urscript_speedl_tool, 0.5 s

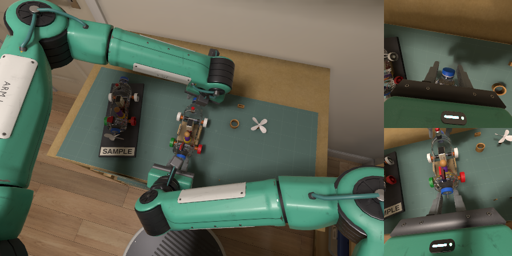R -52 629 148, 17 71 68, 97 0 -25, 27. L 2 629 364, -25 94 24, 92 31 -23, 44. Base. Camera 700, -2 93 38, 100 3 0

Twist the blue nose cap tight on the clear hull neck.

speedl(in_tool([0.000, 0.000, 0.000, 0.00, 0.00, 0.00]), a=5) # right
rq_move(253) # right
speedl(in_tool([0.001, 0.005, -0.001, 1.18, 0.01, 0.20]), a=5) # left
rq_move(152) # left
set_base([0.000, 0.000, 0.000])
